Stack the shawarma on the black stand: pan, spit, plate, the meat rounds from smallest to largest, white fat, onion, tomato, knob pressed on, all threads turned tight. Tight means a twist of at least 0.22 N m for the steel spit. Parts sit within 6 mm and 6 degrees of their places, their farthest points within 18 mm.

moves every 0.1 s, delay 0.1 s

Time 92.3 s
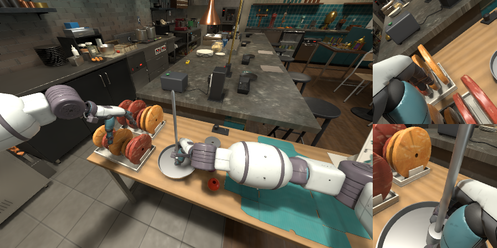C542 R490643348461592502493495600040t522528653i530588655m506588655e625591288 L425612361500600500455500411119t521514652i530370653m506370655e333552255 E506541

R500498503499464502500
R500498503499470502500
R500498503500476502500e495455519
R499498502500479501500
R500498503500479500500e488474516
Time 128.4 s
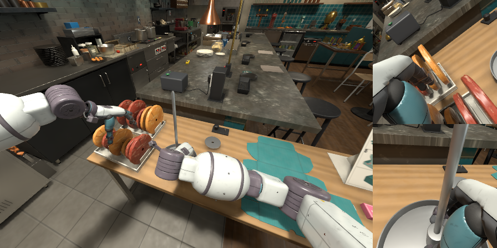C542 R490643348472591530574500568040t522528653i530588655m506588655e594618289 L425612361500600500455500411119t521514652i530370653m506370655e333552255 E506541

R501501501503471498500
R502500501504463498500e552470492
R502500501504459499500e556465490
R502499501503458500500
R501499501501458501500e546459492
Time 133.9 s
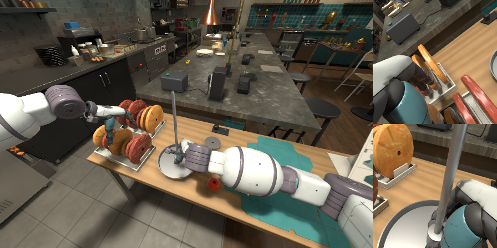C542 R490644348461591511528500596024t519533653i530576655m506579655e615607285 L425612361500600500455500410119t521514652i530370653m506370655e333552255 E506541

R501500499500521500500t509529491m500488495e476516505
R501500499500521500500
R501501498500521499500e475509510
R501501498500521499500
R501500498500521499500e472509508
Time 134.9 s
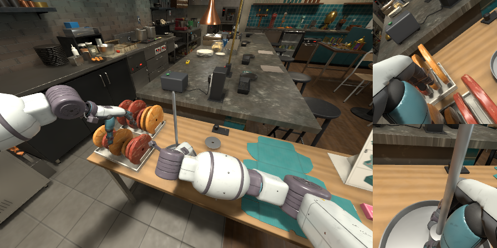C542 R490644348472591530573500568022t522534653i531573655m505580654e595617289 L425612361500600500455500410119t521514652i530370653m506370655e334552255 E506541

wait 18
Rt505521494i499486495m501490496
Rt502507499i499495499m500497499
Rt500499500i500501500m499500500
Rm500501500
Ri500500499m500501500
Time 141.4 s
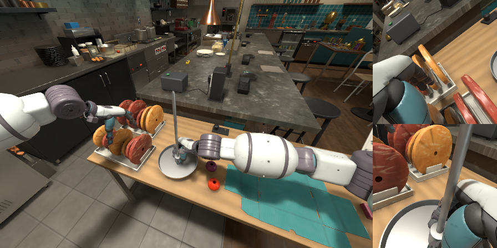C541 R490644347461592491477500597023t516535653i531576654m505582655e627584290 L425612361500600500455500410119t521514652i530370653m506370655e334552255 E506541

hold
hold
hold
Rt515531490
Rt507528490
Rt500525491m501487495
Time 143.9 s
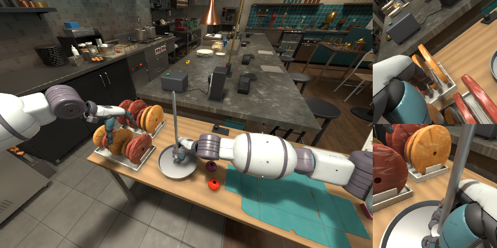C542 R489644347461592492479500598017t529540652i530573653m505581654e627584290 L425612361500600500455500410119t521514652i530370653m506370655e334552255 E506541

Rt486523491
hold
Rt485523491
hold
Rt484523491
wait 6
Rm502485494
hold
hold
hold
hold
hold
Rt497526490m500490496
hold
hold
hold
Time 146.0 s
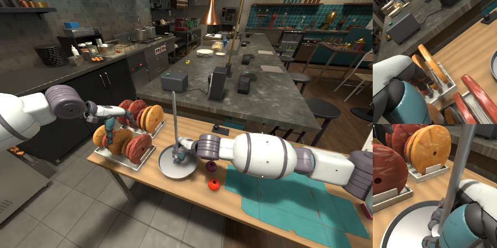C542 R489644347460591492479500598016t529540652i530572653m506581654e627584290 L425612361500600500455500410119t521514652i530370653m506370655e334552255 E506541

hold
hold
hold
hold
hold
Rt495524491m500488496
hold
hold
hold
hold
hold
hold
hold
hold
hold
Rt494524491
hold
hold
hold
hold
hold
hold
hold
Rt493524491
hold
hold
hold
hold
hold
hold
hold
hold
Rt492524491
hold
hold
hold
hold
hold
hold
hold
hold
Rt491524491
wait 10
Rt490523491i499488495
hold
Rt497525490m500489496
hold
hold
hold
hold
hold
hold
hold
hold
Rt496524491
hold
hold
hold
hold
hold
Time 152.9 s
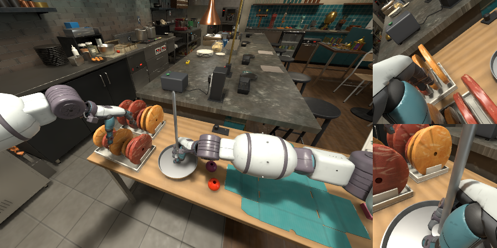C542 R489644347460591492478499598016t529540652i530573653m505582654e627584290 L425612361500600500455500410119t521514652i530370653m506370655e334552255 E506541

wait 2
Rt496517495i499491497m501492498
Rt499505498i500497499m500498499
Rt500500499i500501500m500501500
Rt499500500
Rt499500500i500501500m500501500
Rt498500500m500501500
Rt497499499i499501499m500503500
Rt493493500i499507500m500507500
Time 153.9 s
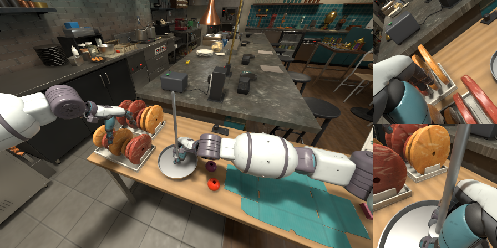C542 R490644348460591491479500598023t532537653i531577654m505583654e627584290 L425612361500600500455500410119t521514652i530370653m506370655e333552255 E506541

Rt490488500i499514500m500510500
Rt489484500i499519500m500511500
Rt494485500i500514500m501511500
Rt499489500i500510500m501511500
Rt501491500i500508501m500511500
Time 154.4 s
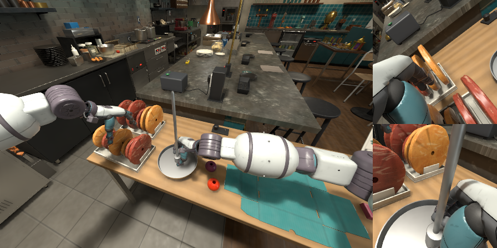C542 R490644348461592491479500598057t520519653i529597654m505597654e627584290 L424612361500600500455500410119t521514652i530370653m506370655e333552255 E506541

Rt502491500i500510501m500510500
Rt501490500i500510500m500510500
Rt500490500i500510500m500511500
Rt500489500i500511500m500511500
Rt500489500i500511500m500511500
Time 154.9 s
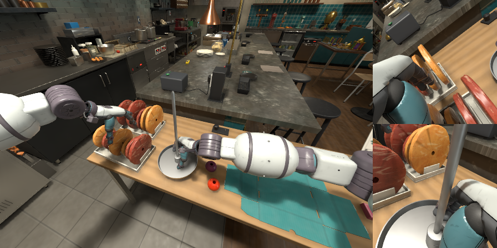C542 R490644348461592491479500598092t521503653i530614655m506617655e627584290 L425612361500600500455500411119t521514652i530370653m506370655e333552255 E506541

Rt500489500i500509500m500510500
Rt500490499i500509499m500508500
Rt500493499i500507499m500505500
hold
hold
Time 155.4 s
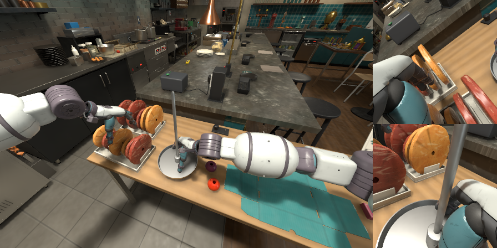C542 R490644348461592491479500598119t521487652i530630654m506630655e627584290 L425612361500600500455500410119t521514652i530370653m506370655e333552255 E506541

hold
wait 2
R500499500
hold
R502497501
R511490502
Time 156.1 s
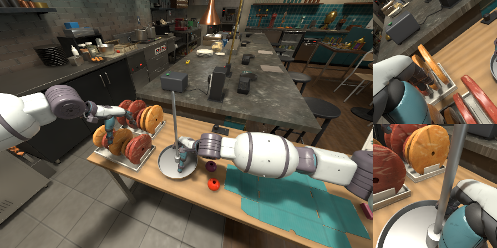C542 R490643348461592491479500598119t521486652i530629654m506630655e627584290 L425612361500600500455500410119t521514652i530370653m506370655e333552255 E506541

R521480505500501500500
R531473511500504501500e522477489
R537473518499507501500e522477488
R542482526499509500500e520482487
R543492531499510500500e517488486
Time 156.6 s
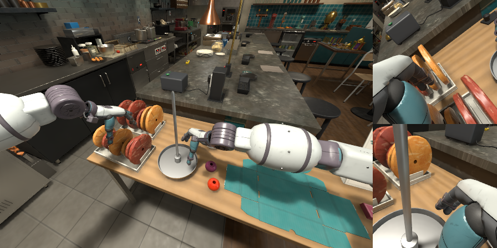C541 R504632354459591494486500599119t521486652i530629654m506630655e635576286 L424612361500600500455500410119t521514652i530370653m506370655e333552255 E506541

R545497533500511500500e515491486
R546500531500511500500e514492486
R547506529500512500500
R547508528500512500500
R544514528500514499500
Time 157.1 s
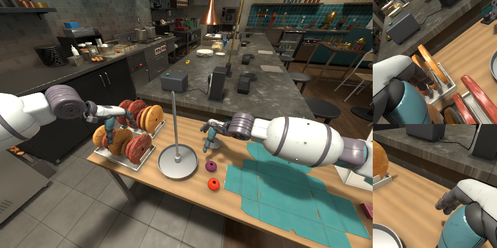C542 R528632370458591501506501600119t521486652i530629654m506630655e644571278 L425612361500600500455500410119t521514652i530370653m506370655e333552255 E506541

R538518527501515499500e502507494
R524522519501513499500
R512521511501510499500
R503513504
hold
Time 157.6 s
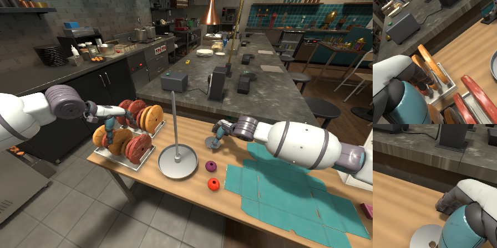C542 R542642380460591510527501596119t521486652i530629654m506630655e644576275 L425612361500600500455500410119t521514652i530370653m506370655e333552255 E506541

R500500500
hold
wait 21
Rm500499500
Ri498501499m500482500
Ri495501499m500450484
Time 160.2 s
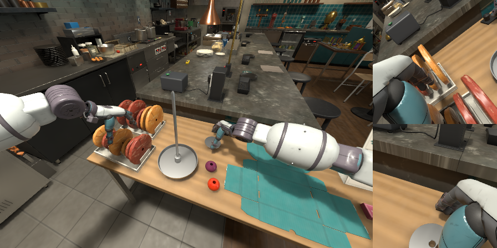C542 R542642381461591511527500596119t521486652i530629654m506629655e644576275 L425612361500600500455500410119t521514652i530370653m506370655e333552255 E506541

Ri493502499m502433457
Rm503449443
Ri497503499m502478458
Rm501495481
Rm500499495
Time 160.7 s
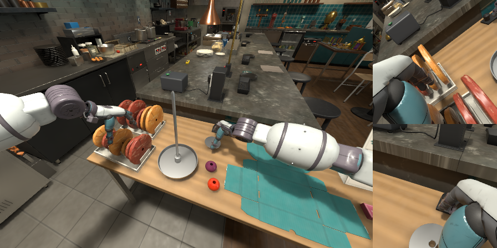C542 R542642381461591511527500596085t521486652i522629653m508555595e644576275 L425612361500600500455500410119t521514652i530370653m506370655e333552255 E506541

hold
Rm500500499
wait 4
Lt500502499i500497499m500499499
Lt500511495i500488494m500492496
Lt499520489i500479486m500481488
Lt500525483i500476480m500479485
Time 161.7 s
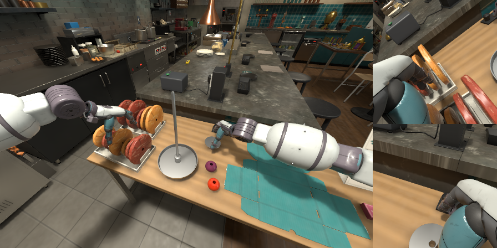C542 R542642381461591511527500596084t521486652i522628653m508555593e644576275 L425612361500600500455500411119t521525647i530358648m506361649e333552255 E506541

Lt499519485i500483485m500483485
Lt500512488i500490489m500487488
Lt501508492
Lt501502497
hold
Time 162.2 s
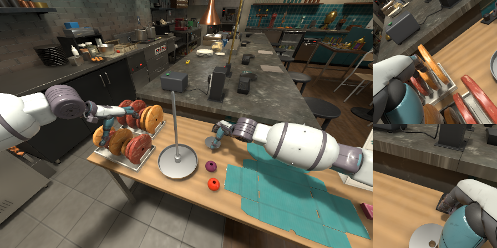C542 R542642381461591511527500596084t521486652i522628653m508555593e644576275 L425612361500600500455500410119t521545630i530341630m506340632e333552255 E506541

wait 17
R500508501t500505501i499499500
R500516501t500509502i499496501m500500499
R500520500t500504501i500499500m501500500
R500518500i500501500m501500500e498506500
R500514500m500500501
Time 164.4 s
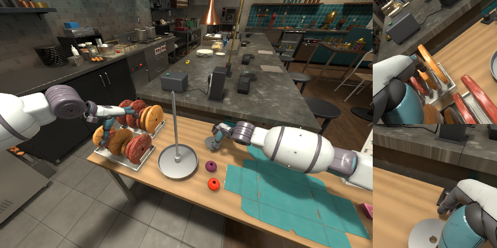C542 R542648381461591511527500596075t521492653i521621655m509555593e643579275 L425612361500600500455500410119t521545630i530341630m506340632e333552255 E506541

R500510500m499500500
R500505500
hold
hold
Rt500502500i500498500
Rt500506500i500494500
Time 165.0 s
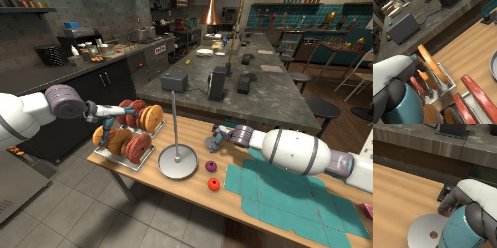C542 R542652381461591511527500596076t521492653i521623655m508555593e643580275 L425612361500600500455500410119t521545630i530341630m506340632e333552255 E506541

hold
Rt500505500i500495500
Rt500505500i500495500
Rt500505500i500495500
Rt499500500i500495500
R500500500t500501500i500499500
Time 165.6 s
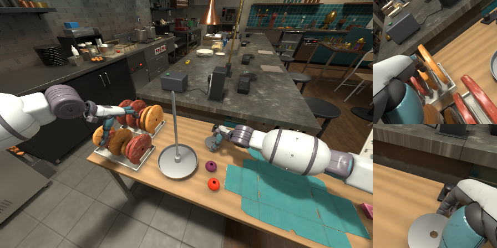C542 R542652381461591511527500596063t521500653i522614655m508555593e643580275 L425612361500600500455500410119t521545630i530341630m506340632e333552255 E506541

Rt500506501i500496501m500500499
Rt501511501i501492501m501499496
Rt501514501i501488501
Rm500500496
Rm500500496
Rm500500496
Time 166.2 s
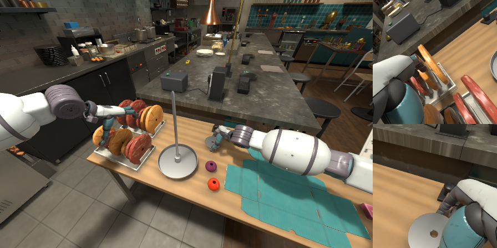C542 R542652381461591511527500596060t521502654i522612655m509554588e643580275 L425612361500600500455500410119t521545630i530341630m506340632e333552255 E506541

Rm500500496
R500498500m500500496
R500489500
R500477500m500500496
R498464500500497500500e506480502
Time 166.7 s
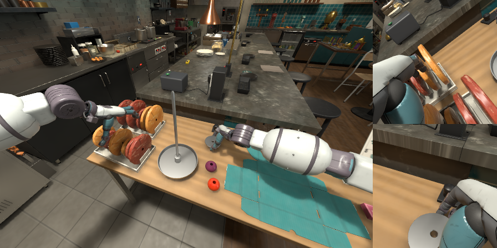C542 R542649380461591511527500596060t521502654i522612655m509554582e643580274 L425612361500600500455500411119t521545630i530341630m506340632e333552255 E506541

R497457498500493500500e508474502
R494450495500490500500m500502499e508472502
R491449492500490500500e507473502
R487446491500490500500e505472503
R486447491500491500500e503473504
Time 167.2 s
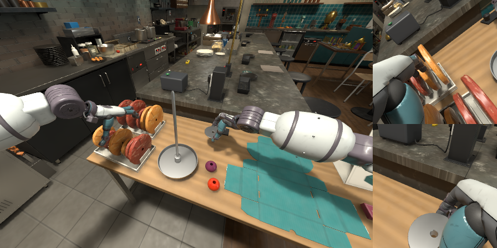C542 R539626378460591506514500599061t521502654i522612655m509556579e647568275 L425612361500600500455500411119t521545630i530341630m506340631e333552255 E506541

R485448490499491500500e502475505
R485449489499491500500e501477505
R485448489500492500500e499477506
R484447489500493500500e499476506
R483449488499492500500e497477508
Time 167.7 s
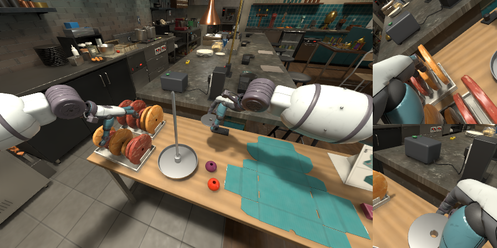C542 R531599373460592500499499600061t521502654i522612655m509556579e648556278 L425612361500600500455500410119t521545630i530341630m506340631e333552255 E506541

R483448489500492501500e496477508
R483449489500492501500e495477508
R483449488500493500500e494477509
R482449487499492500500e493478510
R481451487499492500500e491478511
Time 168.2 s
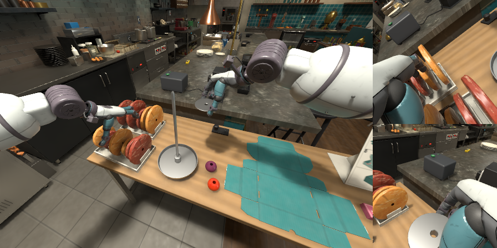C542 R522573366460592495486500599061t521502654i522612655m509556579e645544282 L424612361500600500455500410119t521545630i530341630m506340631e333552255 E506541

R480450487500491500500e490477511
R479451486500491500500e487478513
R477455484500490500500e487481513
R474459484500489500500e486483514
R476472485499489500500e487489513
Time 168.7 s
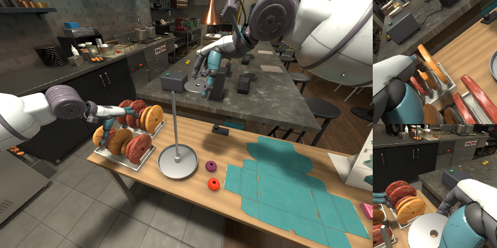C542 R511549358462592488469500595061t521502654i522612655m509556579e640533288 L425612361500600500455500410119t521545630i530341630m506340631e333552255 E506541

R481486488499491501500e489494510
R490496494500495501500
R497498498500498501500
hold
hold
